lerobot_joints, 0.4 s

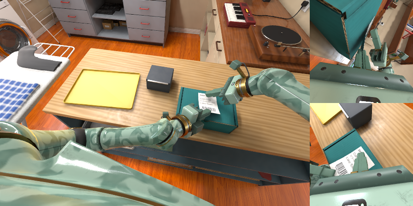R joints 69 35 -76 89 105 -59 -17, 533 -53 942, 15 65 -74, 97 -23 0, 0. L joints 23 19 -63 116 143 52 139, 436 -58 943, 78 -57 -27, 37 6 93, 0. Torso joints 359. Base. Head 22 56. Camera 125 27 1383, 52 21 -83, 38 -93 0
{"right_j1.pos": 68.7, "right_j2.pos": 35.0, "right_j3.pos": -75.8, "right_j4.pos": 89.1, "right_j5.pos": 105.4, "right_j6.pos": -59.2, "right_j7.pos": -17.2, "right_grip.pos": 0, "left_j1.pos": 22.8, "left_j2.pos": 19.3, "left_j3.pos": -62.8, "left_j4.pos": 115.6, "left_j5.pos": 143.5, "left_j6.pos": 51.8, "left_j7.pos": 139.4, "left_grip.pos": 0, "t1.pos": 358.7, "forward.pos": 0.0, "left.pos": 0.0, "turn_left.pos": 0.0, "pan.pos": 22.1, "tilt.pos": 55.7}

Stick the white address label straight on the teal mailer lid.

{"right_j1.pos": 67.3, "right_j2.pos": 34.6, "right_j3.pos": -75.8, "right_j4.pos": 87.9, "right_j5.pos": 104.7, "right_j6.pos": -58.2, "right_j7.pos": -18.8, "right_grip.pos": 0, "left_j1.pos": 22.9, "left_j2.pos": 19.3, "left_j3.pos": -62.8, "left_j4.pos": 115.6, "left_j5.pos": 143.5, "left_j6.pos": 51.8, "left_j7.pos": 139.4, "left_grip.pos": 0, "t1.pos": 358.6, "forward.pos": 0.0, "left.pos": 0.0, "turn_left.pos": 0.0, "pan.pos": 22.1, "tilt.pos": 55.7}
